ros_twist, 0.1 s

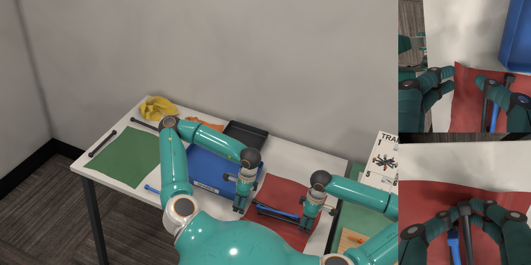R 406 -126 26, 0 0 -100, -100 -1 0, 11, tips 0 -15 145, 12 14 147, -12 13 147. L 342 107 80, 0 0 -100, 100 1 0, 26, tips 0 22 145, 12 -21 147, -12 -21 147. Base. Camera -567 -84 1163, 71 29 -64, 42 -91 5

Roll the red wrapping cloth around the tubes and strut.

right_twist: {linear: {x: -0.024, y: 0.009, z: 0.012}, angular: {x: 0.00, y: 0.00, z: 0.00}}
right_gripper: {position: 0.000}
right_thumb: {thumb_x: 0.000, thumb_y: 0.000, thumb_z: 0.000}
right_index: {index_x: 0.000, index_y: 0.000, index_z: 0.000}
right_middle: {middle_x: 0.000, middle_y: 0.000, middle_z: 0.000}
left_twist: {linear: {x: 0.000, y: 0.000, z: 0.000}, angular: {x: 0.00, y: 0.00, z: 0.00}}
left_gripper: {position: 0.026}
left_thumb: {thumb_x: 0.000, thumb_y: 0.000, thumb_z: 0.000}
left_index: {index_x: 0.000, index_y: 0.000, index_z: 0.000}
left_middle: {middle_x: 0.000, middle_y: 0.000, middle_z: 0.000}
cmd_vel: {linear: {x: 0.000, y: 0.000}, angular: {z: 0.00}}
